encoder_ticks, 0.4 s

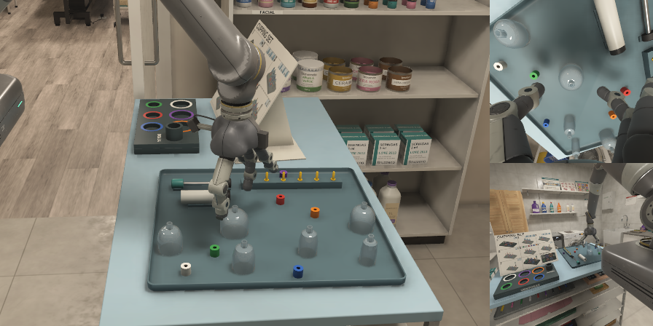R joints -3 40 -17 99 4 50 -96, 621 -93 96, 1 1 -100, 50 86 2, 92, tips 0 -59 176, 30 122 159, 0 56 178, -30 122 159. Torso joints 836. Base. Camera 546 -1118 703, 8 88 -46, 100 -7 3
2015,2504,1857,3176,2096,2614,959,92,0,-59,176,30,122,159,0,56,178,-30,122,159,836,0,0,2048

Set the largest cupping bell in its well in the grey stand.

2020,2527,1867,3175,2109,2589,965,69,0,-48,176,30,124,157,0,44,178,-30,124,157,836,0,0,2048
